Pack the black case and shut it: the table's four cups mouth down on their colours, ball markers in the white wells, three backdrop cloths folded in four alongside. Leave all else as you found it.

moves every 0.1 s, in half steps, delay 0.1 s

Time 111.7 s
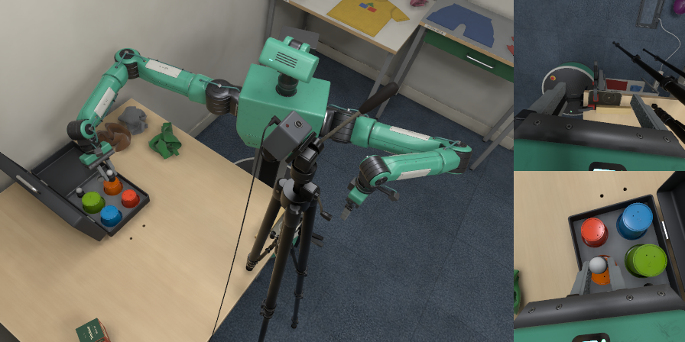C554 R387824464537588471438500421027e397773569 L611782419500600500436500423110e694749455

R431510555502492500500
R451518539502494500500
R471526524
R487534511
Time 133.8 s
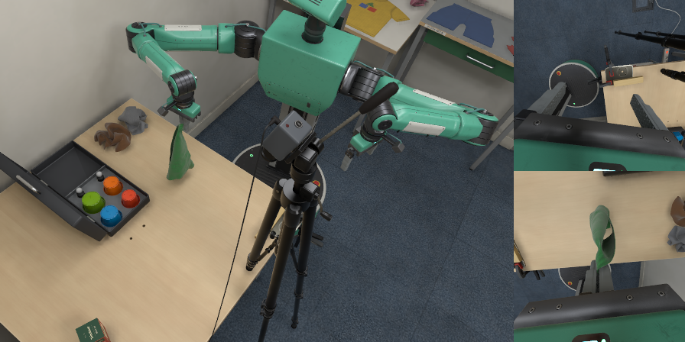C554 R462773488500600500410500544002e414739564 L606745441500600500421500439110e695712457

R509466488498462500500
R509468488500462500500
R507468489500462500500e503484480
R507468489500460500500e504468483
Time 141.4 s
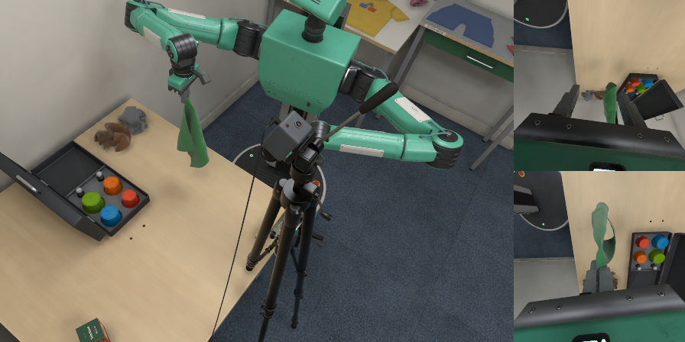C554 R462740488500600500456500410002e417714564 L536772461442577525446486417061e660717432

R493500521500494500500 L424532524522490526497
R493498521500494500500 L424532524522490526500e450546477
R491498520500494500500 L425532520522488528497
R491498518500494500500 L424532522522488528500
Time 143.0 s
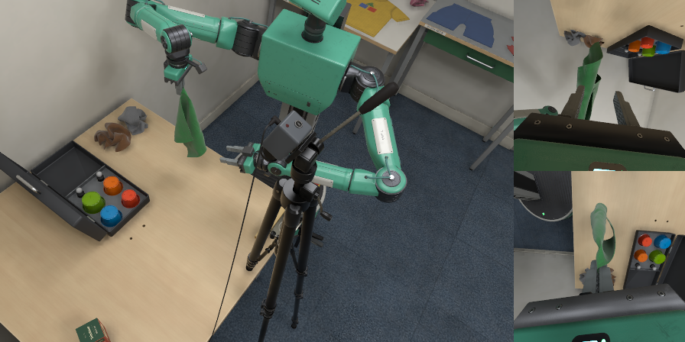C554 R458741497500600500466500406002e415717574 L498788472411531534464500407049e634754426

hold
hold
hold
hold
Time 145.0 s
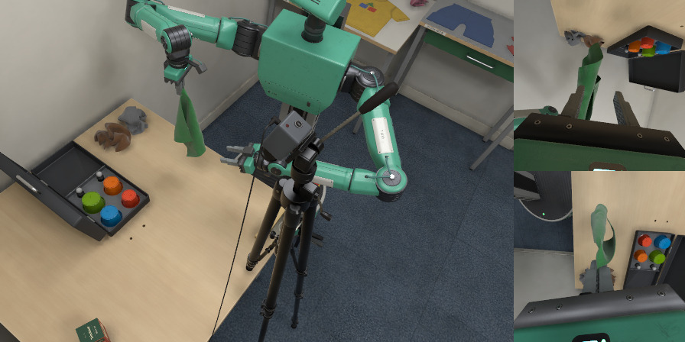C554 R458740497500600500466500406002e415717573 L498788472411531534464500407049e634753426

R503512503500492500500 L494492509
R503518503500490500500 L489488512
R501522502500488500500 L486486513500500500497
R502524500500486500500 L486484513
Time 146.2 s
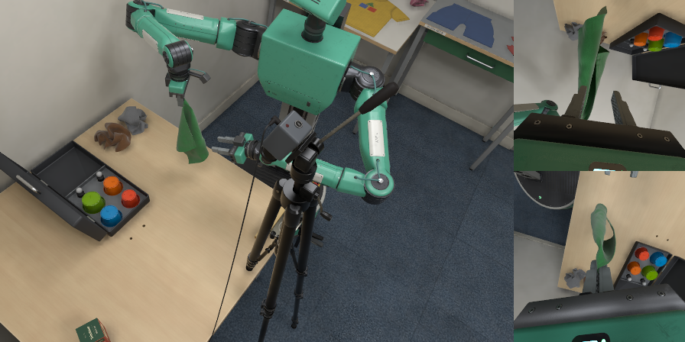C554 R458756497500600500492500400002e414724576 L488781478411531534464500407042e625761427

R503522503500486500500 L487484511e482500499
R504518501500488500500 L489486510e484498500
R504514501500492500500 L492490508500500502497e487502501
R502506500 L499494506500500502497e494500500
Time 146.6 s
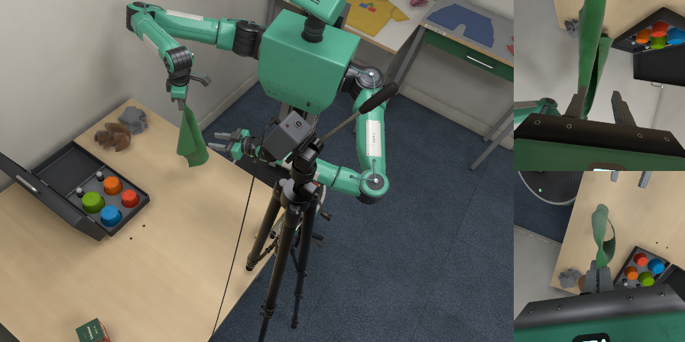C554 R458760497500600500500500400002e414725576 L486778480411531534464500407040e622762427

Le496494499
hold
R504498501
hold
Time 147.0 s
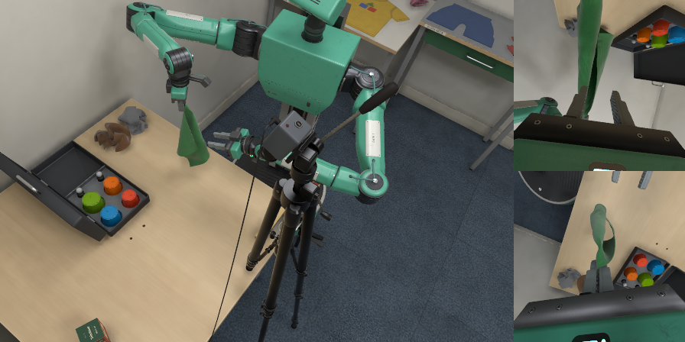C554 R458760497500600500500500400002e414726576 L486778480411531534464500407039e621761427

hold
hold
hold
hold
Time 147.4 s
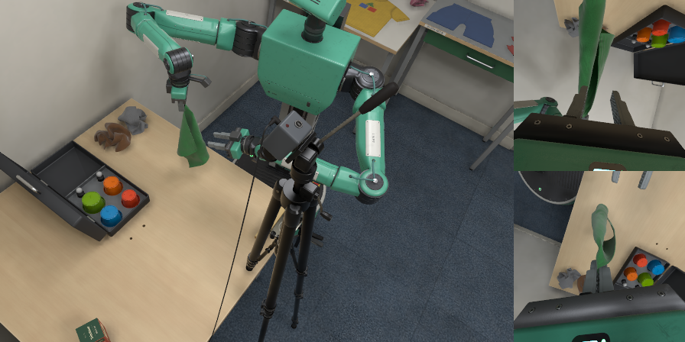C554 R458760497500600500500500400002e414726576 L486778480411531534464500407039e621761427

L502498500
hold
hold
hold
hold
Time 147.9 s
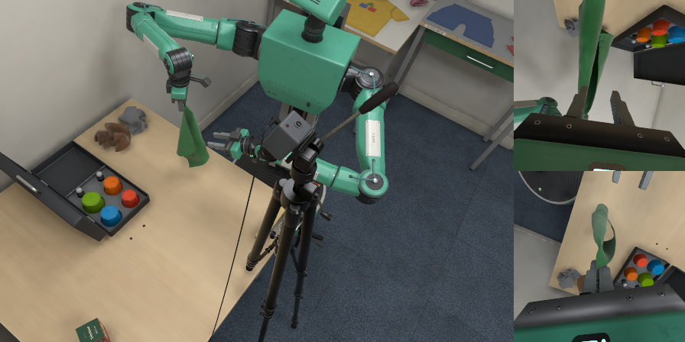C554 R458760497500600500500500400002e414726576 L485778480411531534464500407039e621761427

hold
hold
hold
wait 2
L491494504
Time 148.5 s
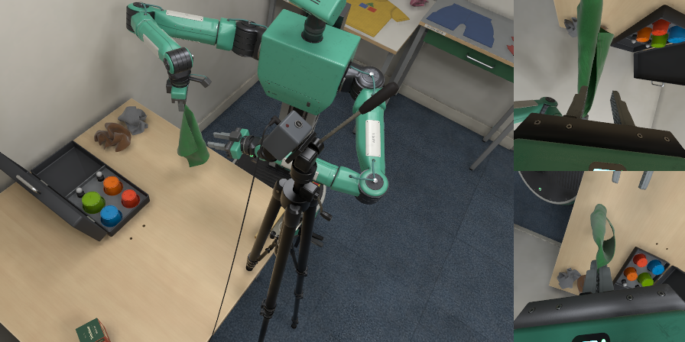C554 R458760497500600500500500400002e414726576 L485778480411531534464500407039e621761427

L476492504
L459488506
L451488506500498498500
L449488508
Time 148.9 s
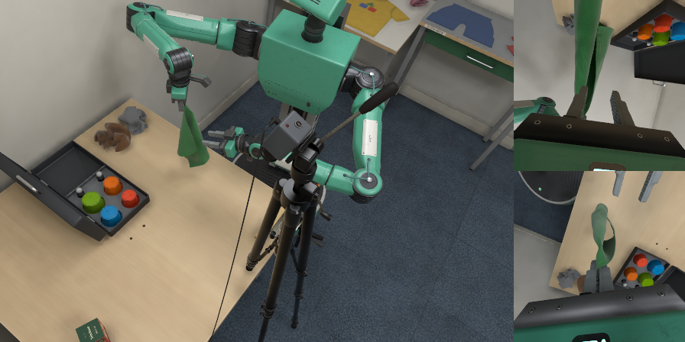C554 R458760497500600500500500400002e414726576 L477776480411531534464500407039e613761428

L452492509e449488506
L463496509e457490506
L473502510e469502507
L479506509
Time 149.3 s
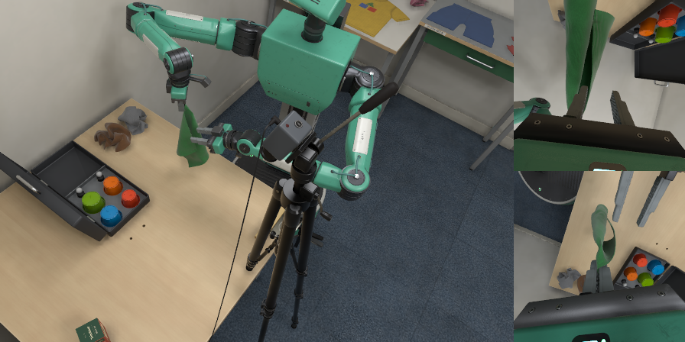C554 R458761497500600500500500400002e414726576 L469776482411532534465500406039e604760429

L479506509
L479506511
L479508511
L485514509
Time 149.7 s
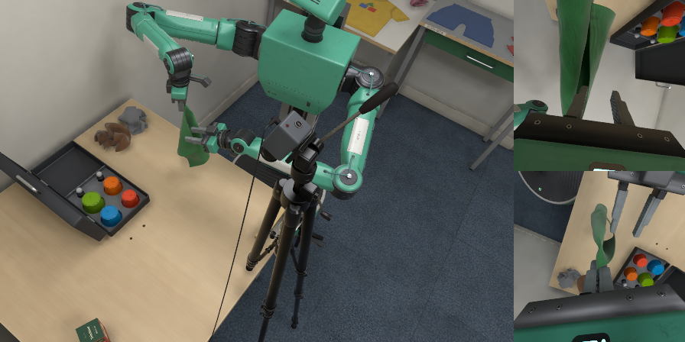C554 R458760497500600500500500400002e414726576 L464778484411531533465500406039e599762431

L495520505
L501526504
L503530505
L503530503
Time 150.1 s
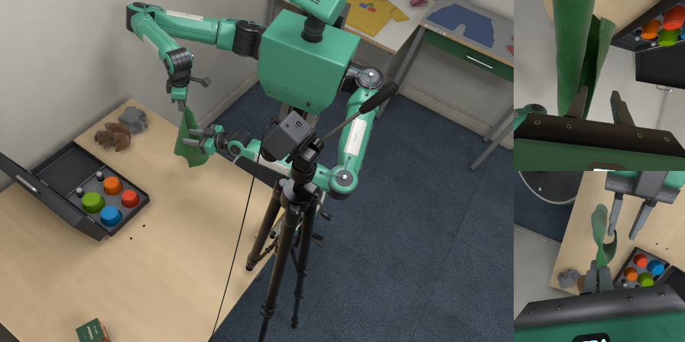C554 R458760497500600500500500400002e414726576 L462783485411531533465500406039e599767433

L506530501
L506532501e500506502
L506530501e501508502
L506526501
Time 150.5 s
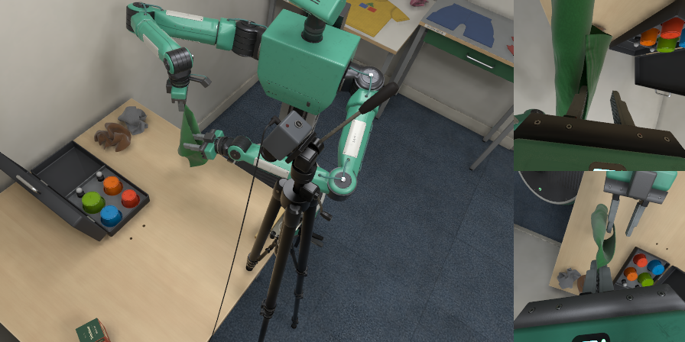C554 R458760497500600500500500400002e414726576 L463790485411531533465500406039e599770434

L505528503
L506526501
L506526501
L506526500
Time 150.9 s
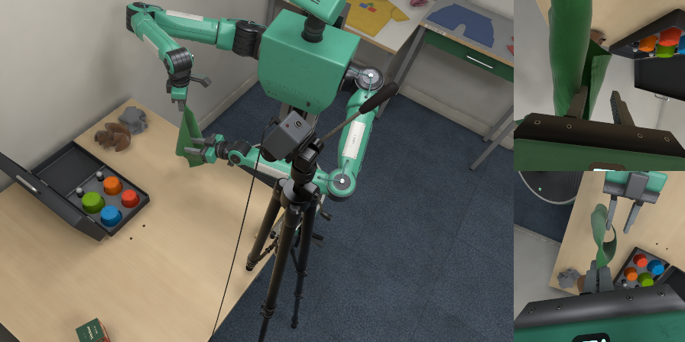C554 R458760497500600500500500400002e414726576 L463796485411531533465500406039e600774435

L506526501
L506526501
L508526502
L506520501
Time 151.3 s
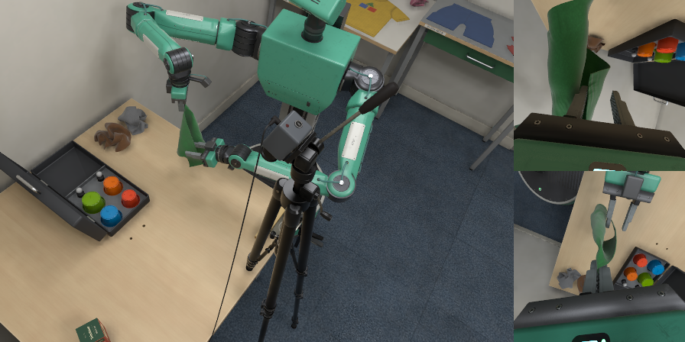C554 R458760497500600500500500400002e414726576 L464802485411531533465500406039e601777436

L506514501
L504506501
hold
hold
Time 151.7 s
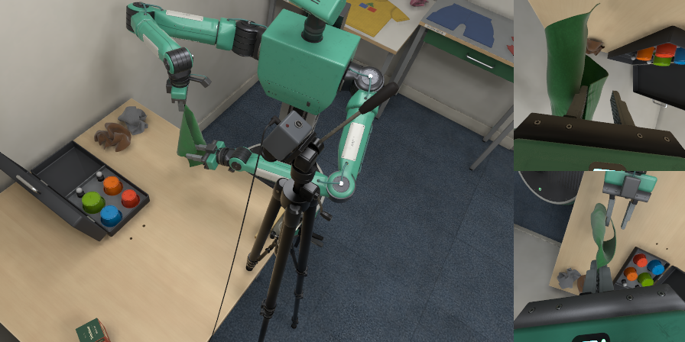C554 R458760497500600500500500400002e414726576 L464804484411531533465500406039e601778436

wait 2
L503498503500500500496
L503498505500500500487
L504498507
L504498507500500502491
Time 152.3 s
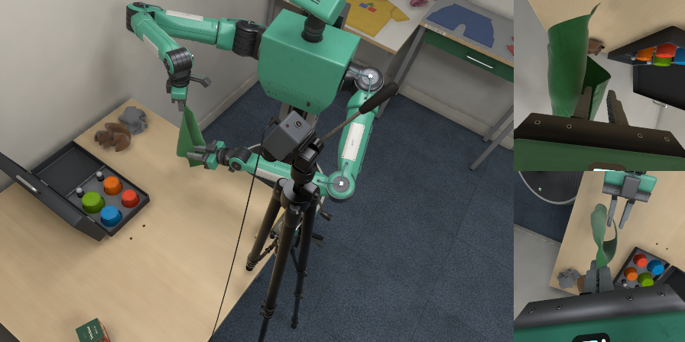C554 R458760497500600500500500400002e414726576 L465804485411531533465500406026e601778436

L504498507
L504498507500500500495
L504498507
L505498505
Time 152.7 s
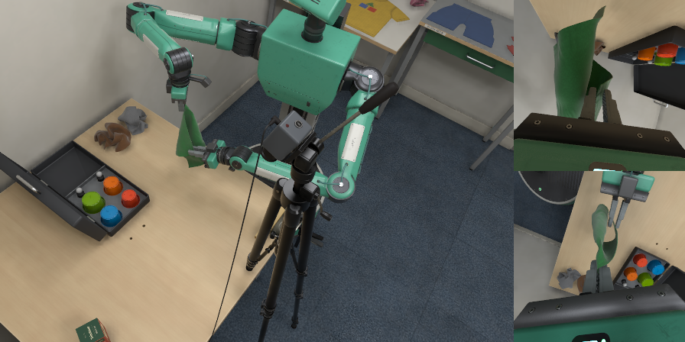C554 R458760497500600500500500400002e414726576 L465804486411531533465500406012e602780437

hold
hold
hold
hold
